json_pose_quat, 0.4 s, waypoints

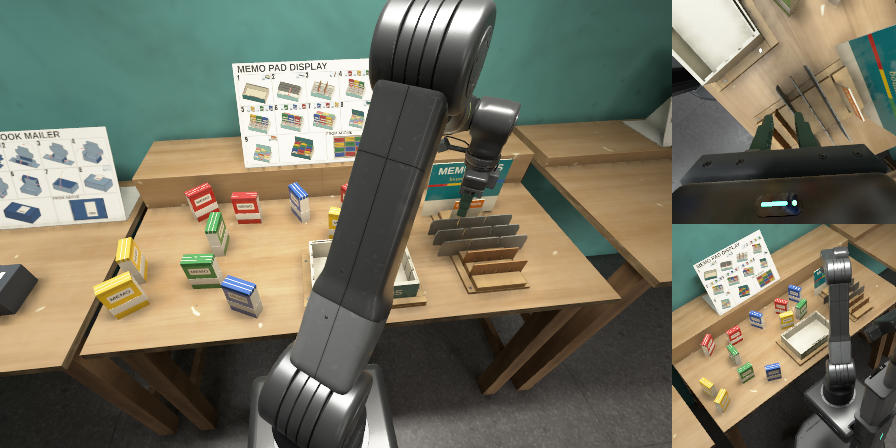R 460 -382 188, 0 1 -100, 87 -50 -1, 30. Base. Head -6 44. Camera -87 -11 698, 71 -8 -70, -11 -99 0
{"arm": {"position": [0.460, -0.382, 0.188], "rotation": [0.004, -0.866, -0.499, 0.000], "gripper": 0.030}, "base": [0.000, 0.000, 0.000], "head": [-0.110, 0.771]}

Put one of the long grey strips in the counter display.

{"arm": {"position": [0.456, -0.471, 0.130], "rotation": [-0.002, -0.721, -0.692, 0.000]}, "head": [-0.108, 0.771]}
